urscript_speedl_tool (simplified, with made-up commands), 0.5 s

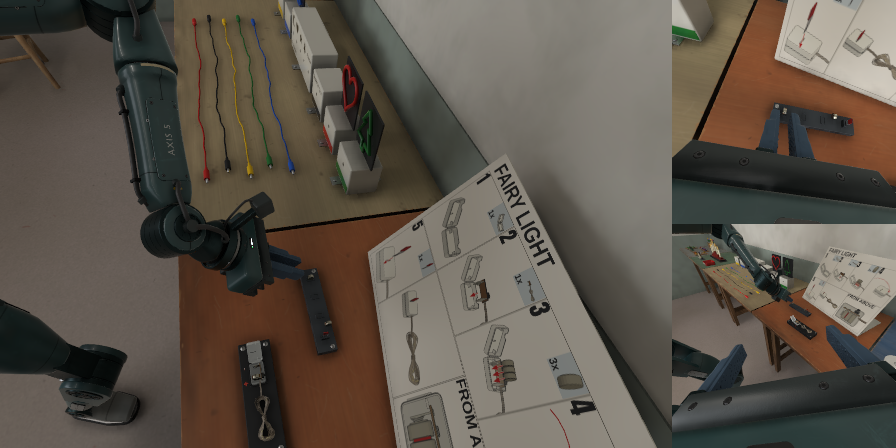R -255 320 -130, 41 34 84, 91 -21 -36, 110. L -6 533 309, 72 67 19, 25 1 -97, 13. Base. Camera 1390, 10 79 60, 99 -12 0

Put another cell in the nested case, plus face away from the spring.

right: speedl(in_tool([0.000, 0.000, 0.000, 0.00, 0.00, 0.00]), a=5)
right: rq_move(0)
left: speedl(in_tool([0.009, 0.005, 0.061, 0.00, 0.01, -0.02]), a=5)
left: rq_move(224)
set_base([0.000, 0.000, 0.000])
